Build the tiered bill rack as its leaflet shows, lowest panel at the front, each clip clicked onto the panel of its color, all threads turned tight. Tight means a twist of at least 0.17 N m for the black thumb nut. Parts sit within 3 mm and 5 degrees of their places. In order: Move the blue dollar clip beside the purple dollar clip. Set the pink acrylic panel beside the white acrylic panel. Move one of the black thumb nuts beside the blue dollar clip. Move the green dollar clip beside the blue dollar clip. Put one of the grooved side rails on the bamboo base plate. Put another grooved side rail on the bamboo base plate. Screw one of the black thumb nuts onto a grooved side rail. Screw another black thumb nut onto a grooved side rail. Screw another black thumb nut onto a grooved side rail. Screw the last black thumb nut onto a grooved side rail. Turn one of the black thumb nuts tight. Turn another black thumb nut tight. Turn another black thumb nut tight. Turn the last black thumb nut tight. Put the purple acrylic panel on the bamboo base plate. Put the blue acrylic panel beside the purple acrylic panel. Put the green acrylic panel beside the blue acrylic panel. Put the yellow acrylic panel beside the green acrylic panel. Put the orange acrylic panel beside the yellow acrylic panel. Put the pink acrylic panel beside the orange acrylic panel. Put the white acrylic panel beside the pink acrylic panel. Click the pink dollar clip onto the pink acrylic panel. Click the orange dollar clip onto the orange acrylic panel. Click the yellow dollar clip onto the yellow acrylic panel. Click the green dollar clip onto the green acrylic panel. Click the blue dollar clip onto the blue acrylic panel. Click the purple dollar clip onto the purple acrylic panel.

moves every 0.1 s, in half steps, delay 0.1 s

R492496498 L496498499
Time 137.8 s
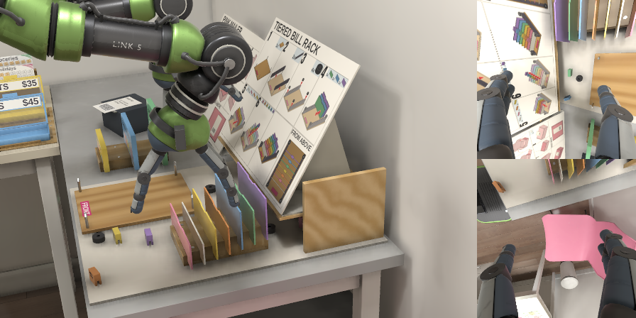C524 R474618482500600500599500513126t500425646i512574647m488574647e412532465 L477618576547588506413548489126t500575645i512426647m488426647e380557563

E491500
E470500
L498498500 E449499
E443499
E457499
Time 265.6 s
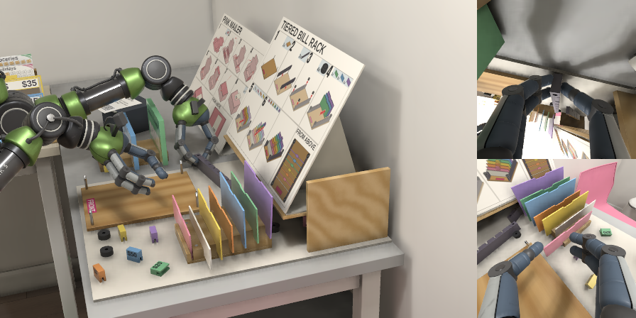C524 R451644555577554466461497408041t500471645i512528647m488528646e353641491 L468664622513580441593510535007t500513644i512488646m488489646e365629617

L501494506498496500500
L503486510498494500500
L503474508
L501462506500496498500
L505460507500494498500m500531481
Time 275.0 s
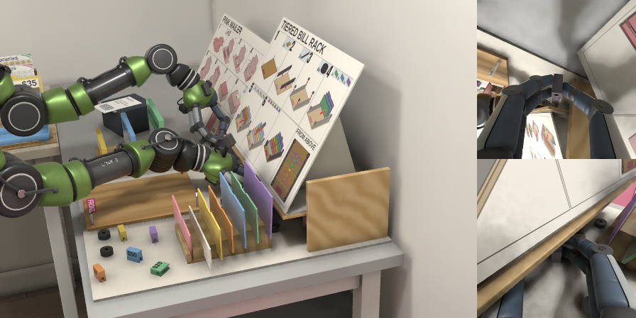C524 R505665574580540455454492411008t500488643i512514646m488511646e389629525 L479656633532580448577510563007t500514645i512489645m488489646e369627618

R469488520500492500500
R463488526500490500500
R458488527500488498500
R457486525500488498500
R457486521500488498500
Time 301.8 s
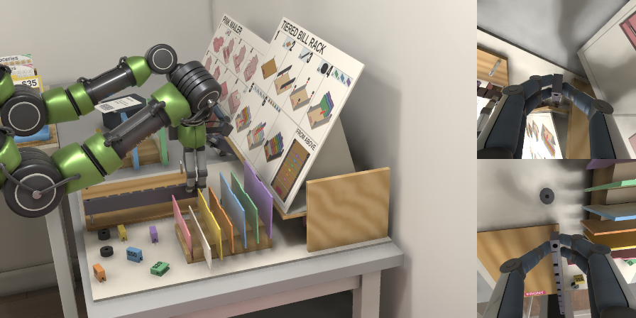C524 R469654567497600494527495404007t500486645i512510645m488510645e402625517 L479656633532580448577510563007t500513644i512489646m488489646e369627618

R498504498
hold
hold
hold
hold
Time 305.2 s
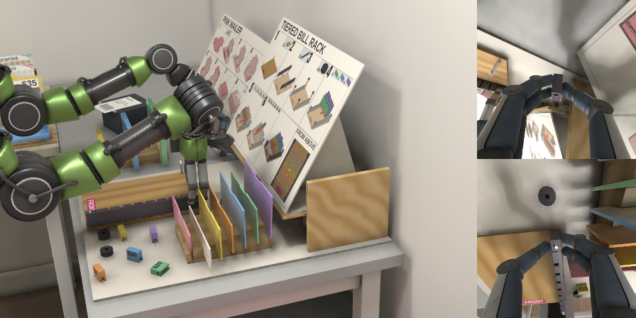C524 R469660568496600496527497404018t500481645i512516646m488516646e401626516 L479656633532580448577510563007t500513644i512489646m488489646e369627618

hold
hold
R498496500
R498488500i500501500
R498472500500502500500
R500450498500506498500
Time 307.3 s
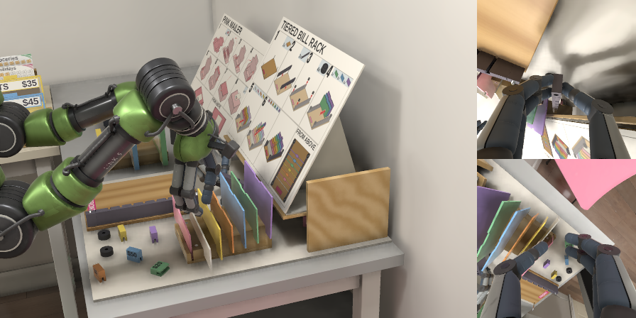C524 R477635506499600500444499417026t500478645i512521646m488521646e398631492 L484658580535579450573510568007t500513644i512489646m488489646e367630597

R501546458498530498500 L511496477
R498548482498518498500
R499542494
R498528500
R498514500500500500500
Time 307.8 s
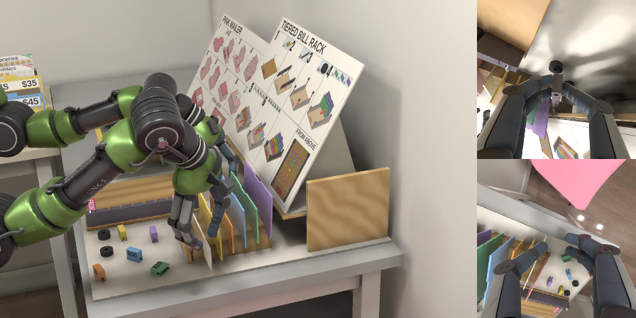C524 R478645498500600500430500428026t500478645i512521646m488521646e391634491 L486658575537579452571510570007t500513644i512489646m488489646e368629596

R498504502
hold
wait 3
L498498502
R498498502 L498498504
hold
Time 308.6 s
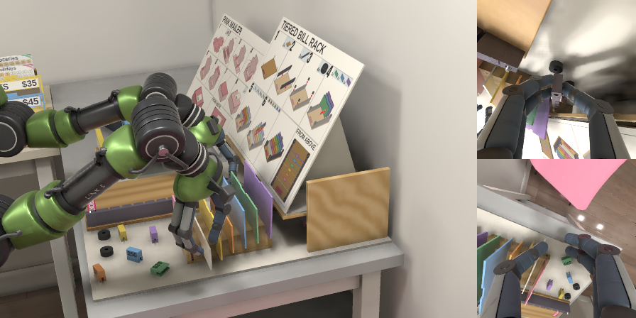C524 R478646498500600500430500428026t500478645i512521646m488521646e391634491 L486658575537579451571510570007t500513644i512489646m488489646e368629596

hold
hold
hold
Lt500467479i500525487
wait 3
L498500500502500500500
L498504500504500500500
L498508498508500501500
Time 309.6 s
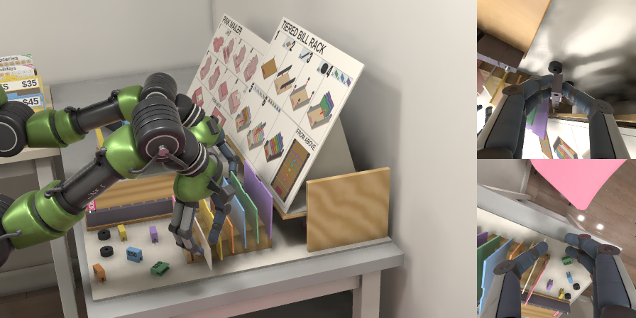C524 R478646498500600500430500428026t500478645i512521646m488521646e391634491 L486658576537580452571510570007t500513644i512489646m488489646e368629596

L498512498512500501500
L500510498512498501500
L500508498508496501500
L505502493504494499500
L507500489502490498500
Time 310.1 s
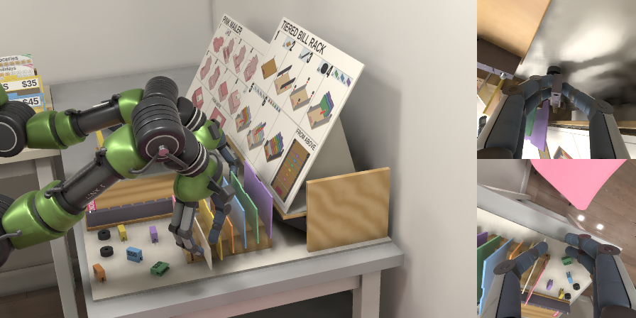C524 R478647498500600500430500428026t500478645i512521646m488521646e391634491 L486661575536583458570506571007t500513644i512489646m488489646e369628595

L510498485500486498500
L510498483500484498500
L510500483498486498500
L510502485498488498500
L509508491497488496500
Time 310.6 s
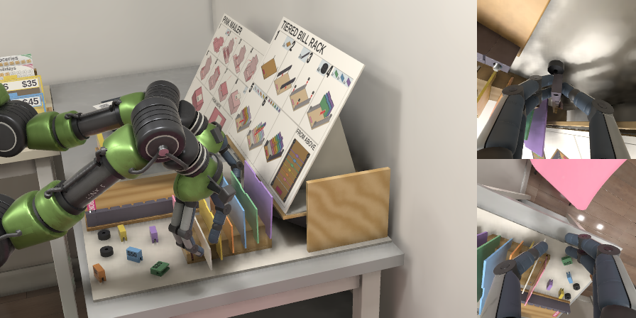C524 R478647498500600500430500428026t500478645i512521646m488521646e391634491 L489661572540584463563504577007t500513644i512489646m488489646e371627592

L507510495497490494500
L502514498495490493500
L502514502497486494500
L501512506497478496500
L503506508498470498500
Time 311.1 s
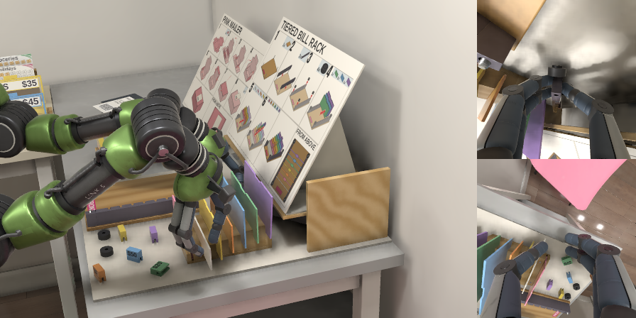C524 R478646498500600500430500428026t500478645i512521646m488521646e391634491 L491664571547581465555504583007t500513644i512489646m488489646e370627591

L503500508498466498500
L503496506500464498500
L503496508500462498500
L503496510500462498500
L501498510500462500500
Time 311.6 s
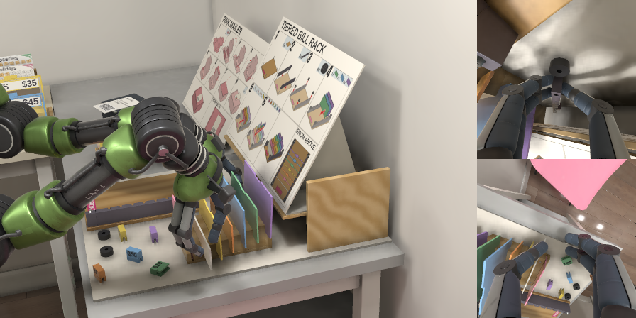C524 R478646498500600500430500428026t500478645i512521646m488521646e391634491 L492664573555580478532504595007t500513644i512489646m488489646e372626587

L499498512500464500500
L497496512500464500500
L495496509500464498500
L493498505500462498500
L491498505500462498500
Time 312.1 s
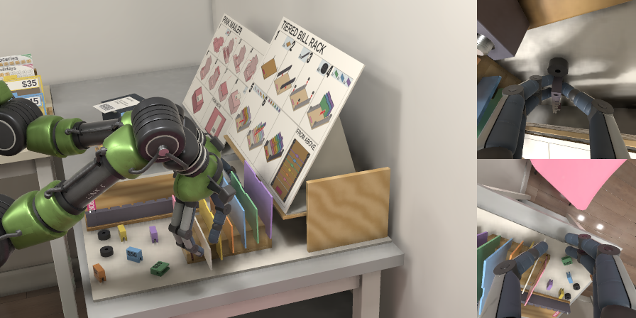C524 R478646498500600500430500428026t500478645i512521646m488521646e391634491 L492664575559580494504504600007t500513644i512489646m488489646e376623584

L491498505500460500500
L493498505500460500500
L495496505500460500500
L495496507500462500500
L497498510500462500500
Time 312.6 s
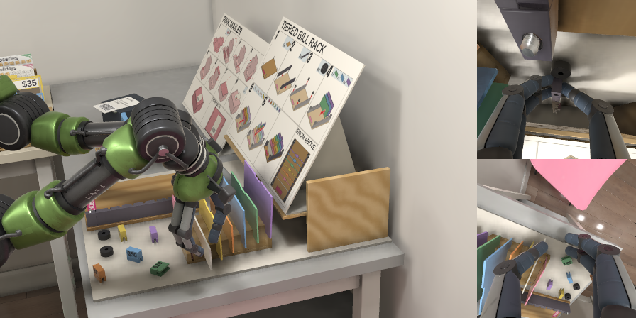C524 R478646498500600500430500428026t500478645i512521646m488521646e391634491 L492665576559580510477504597007t500513644i512489646m488489646e380618580

L499498510500464500500
L497498512500464500500
L494496513500466500500
L492496517500468498500
L489496521500472498500
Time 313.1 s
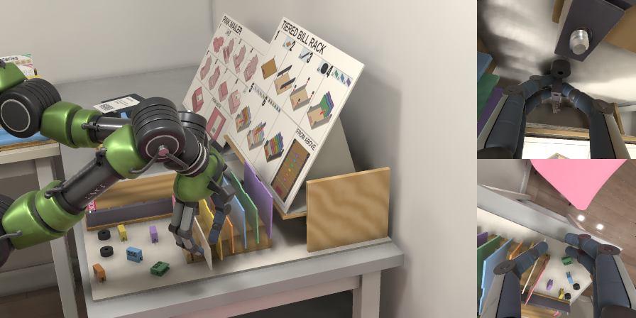C524 R478647498500600500430500428026t500478645i512521646m488521646e391634491 L491665578553581526451504587007t500513644i512489646m488489646e388610577

L485498522500478500500
L481498524500482500500
L483498520500486500500
L486496516
L491496509502498500500
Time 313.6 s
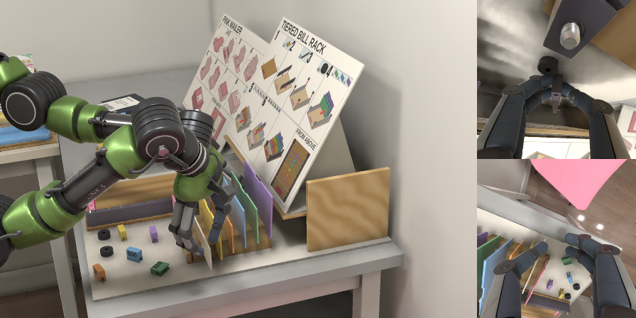C524 R478646498500600500430500428026t500478645i512521646m488521646e391634491 L488665583548581535437504577007t500513644i512489646m488489646e391607577

L494496503502506498500
L496488500502508498500
L496480500500508498500
L493470507500508498500
L489466521500510498500
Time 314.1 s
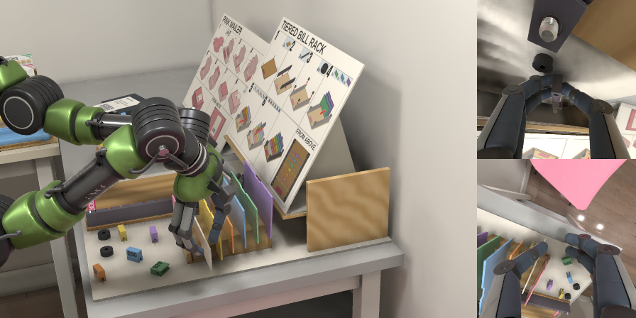C524 R478647498500600500430500428026t500478645i512521646m488521646e391634491 L488663584549580534439504579007t500513644i512489646m488489646e389610578

L480474546500518498500
L471482569500528498500
L463492588502534500500
L460494596502536498500
L460496598502538498500
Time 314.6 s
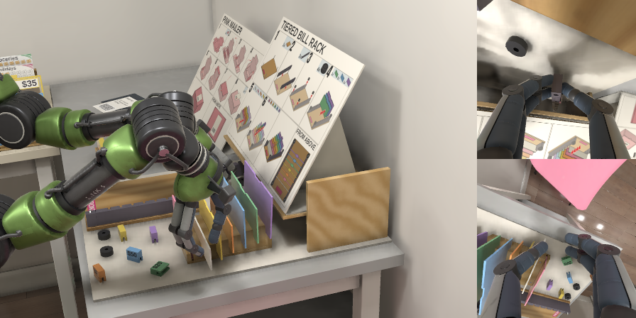C524 R478646498500600500430500428026t500478645i512521646m488521646e391634491 L483658596555580524455504589007t500513644i512489646m488489646e375624588

R498498502 L460498594502536498500
L466498578502530498500
L475498559500522498500
L486498535500514498500
hold
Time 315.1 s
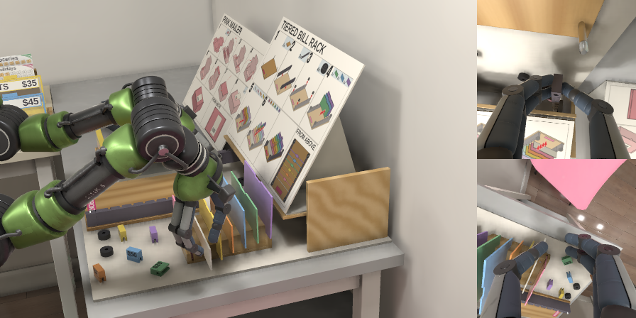C524 R478646498500600500430500428026t500478645i512521646m488521646e391634491 L476658613559580511477504597007t500513644i512489646m488489646e363632597

R498498500
L498498500
hold
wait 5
L498504502
L498512502
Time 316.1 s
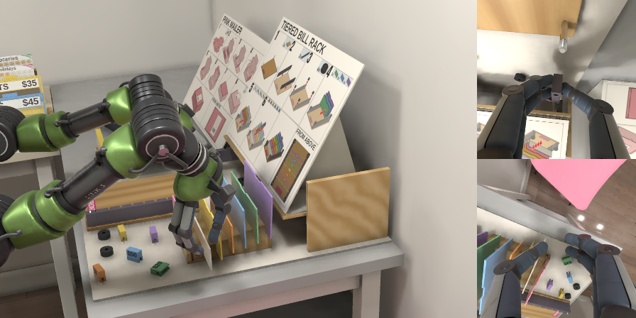C524 R478646498500600500430500428026t500478645i512521646m488521646e391634491 L476658614559580510478504598007t500513644i512489646m488489646e362632597

L498522502
L498528500498500500500
L500524502
L502516502500504500500
L507508507500512500500
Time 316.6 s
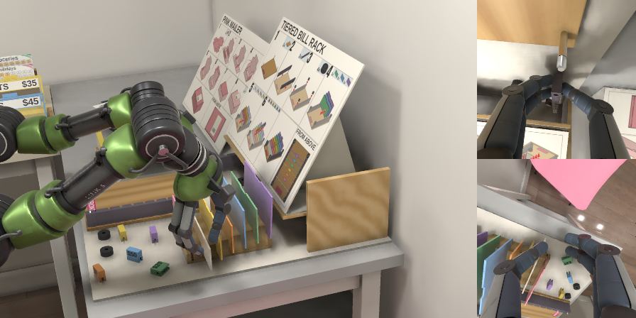C524 R478646498500600500430500428026t500478645i512521646m488521646e391634491 L476664614559580509478505597007t500513644i512489646m488489646e362632597

L513502510500520500500
L517498510500528498500
L515496508500530498500
L513498506500532498500
L511498505500532498500
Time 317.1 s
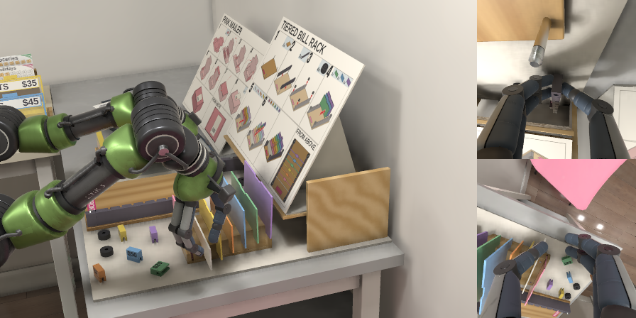C524 R478646498500600500430500428026t500478645i512521646m488521646e391634491 L479664615559580501493504600007t500513644i512489646m488489646e362632599

L515498508500534498500
L517496512500536498500
L522496517500540500500
L523496525500546500500
L522498533500552500500
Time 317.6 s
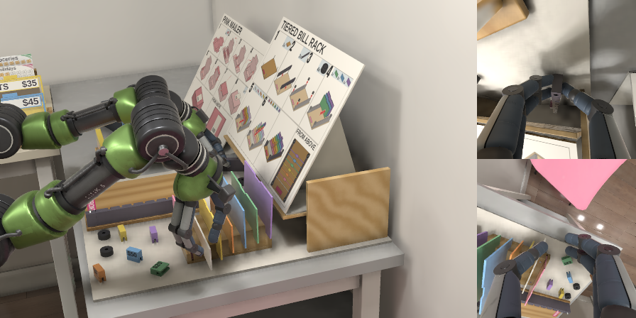C524 R478646498500600500430500428026t500478645i512521646m488521646e391634491 L484664617557581483523504597007t500513644i512489646m488489646e363632603

L517498540500556498500
L512496538500550498500
L503496529500544498500
L496496518500536498500
L490498513498534498500
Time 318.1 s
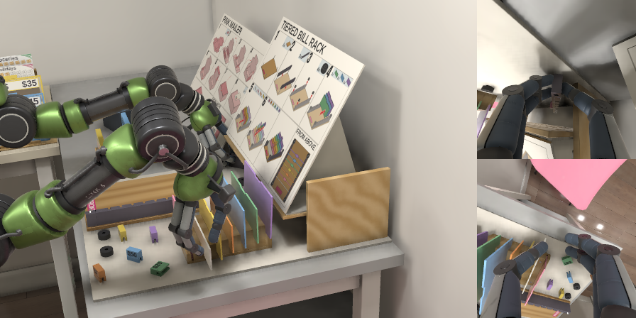C524 R478646498500600500430500428026t500478645i512521646m488521646e391634491 L487664624546581464557504582007t500513644i512489646m488489646e367629610

L489498511498532498500
L489498509498530498500
L489498507500524500500
L491496505500518500500
hold
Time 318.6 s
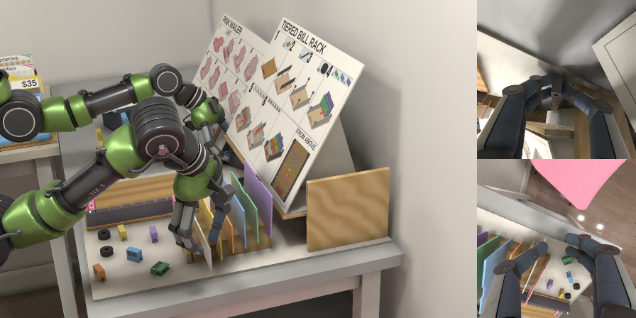C524 R478646498500600500430500428026t500478645i512521646m488521646e391634491 L485664626537581454574504568007t500513644i512489646m488489646e369627614

L496498500
hold
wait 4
L498498498
hold
hold
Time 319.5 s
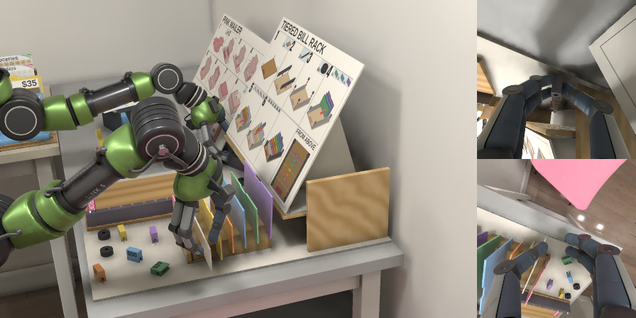C524 R478646498500600500430500428026t500478645i512521646m488521646e391634491 L485664625536581453576505565007t500513644i512489646m488489646e369627614

hold
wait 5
L486498500498498500500
L472498501498494500500
L458498495
L455496488500494498500
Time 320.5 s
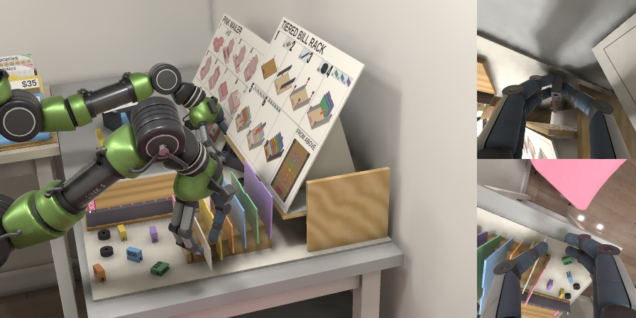C524 R478646498500600500430500428026t500478645i512521646m488521646e391634491 L482665625537580453574505567007t500513644i512489646m488489646e365629613

L460498479500500498500
L471498474500506500500
L479498473500514500500
L483498476498518500500
L485498478498520500500
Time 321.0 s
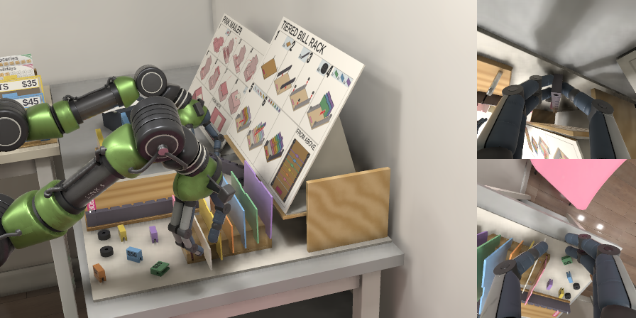C524 R478646498500600500430500428026t500478645i512521646m488521646e391634491 L475664621535581453576505564007t500513644i512489646m488489646e360632611

L484498482498520500500
L486498486500522500500
L485498490500522500500
L487498494498524498500
L488498499498524498500
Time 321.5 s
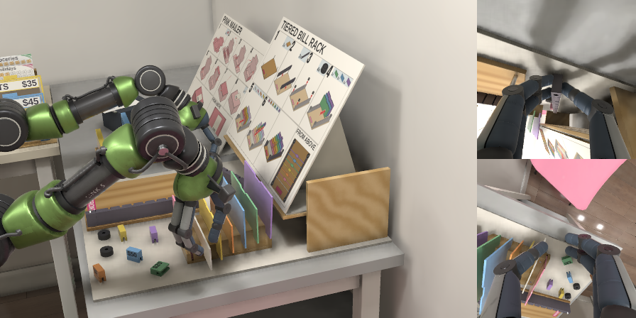C524 R478646498500600500430500428026t500478645i512521646m488521646e391634491 L472665617527581448586505551007t500513644i512489646m488489646e360632612

L488498503498524500500
L489496507500522500500
L491496507500516500500
L495498505
L497496508
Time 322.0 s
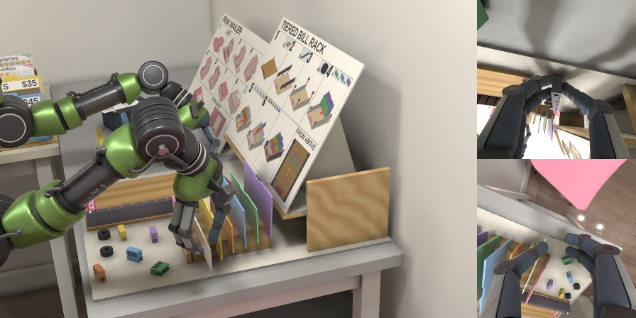C524 R478646498500600500430500428026t500478645i512521646m488521646e391634491 L470664618518581444593505537007t500513644i512489646m488489646e363631614

L499492512498498500500
L499480512498496500500
L499470508
L498468504
L498472502
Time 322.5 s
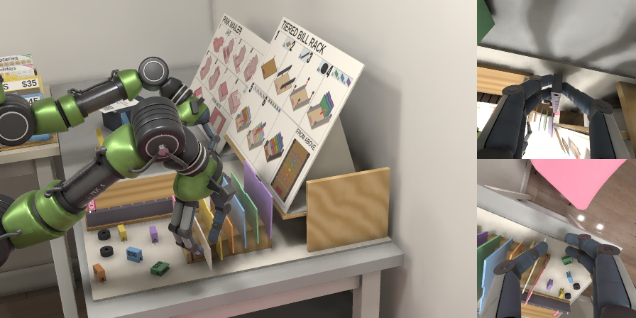C524 R478646498500600500430500428026t500478645i512521646m488521646e391634491 L470662619519580444592505538007t500513644i512489646m488489646e363630615

L498482502
hold
L498496500
L498498500498500498500
hold
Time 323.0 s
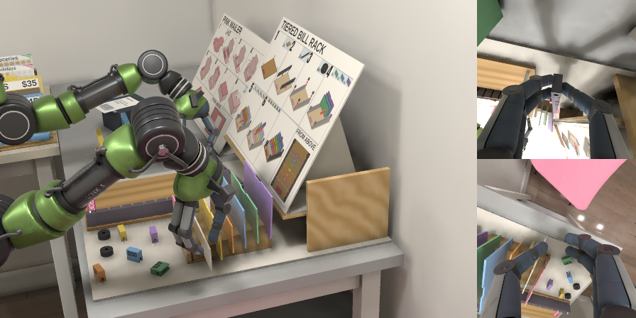C524 R478646498500600500430500428026t500478645i512521646m488521646e391634491 L470659620519580444592505538007t500513644i512489646m488489646e364630615

L498498500
hold
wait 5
R498492500 L498492500
R498482500e502484500 L498482500e504482500
R498468500e502468500 L498466500e504466500
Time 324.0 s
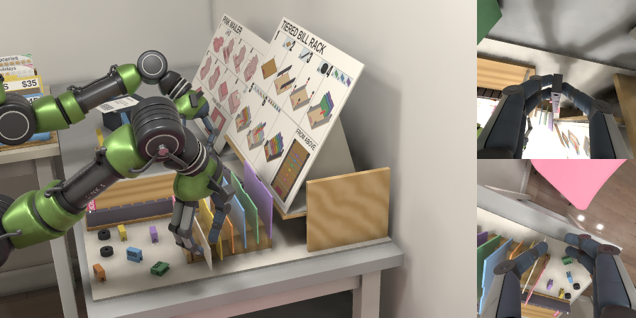C524 R478646498500600500430500428026t500478645i512521646m488521646e391634491 L470658620520580443592505538007t500513644i512489646m488489646e363630615

R498454500e502452500 L498452500e504452500
R498442500e504448500 L498440500e504446500
R498434500e508444501 L498434502e506446503
R498436500e508446501 L498436502e506446503
R498446502e504448500 L498446502e504448500
